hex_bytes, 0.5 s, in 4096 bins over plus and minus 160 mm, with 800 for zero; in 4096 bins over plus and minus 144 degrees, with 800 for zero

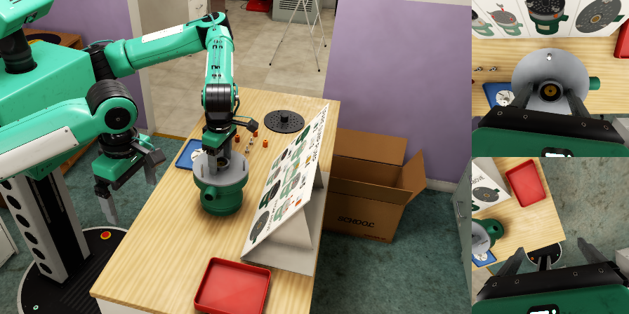R -200 553 561, 1 100 0, -45 0 -89, 110. L -39 715 864, 0 100 0, -46 0 -89, 70. Base. Camera 873, 0 63 78, 100 -1 0

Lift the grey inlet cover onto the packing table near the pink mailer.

800800800800800800000803801801802800801A61800800800
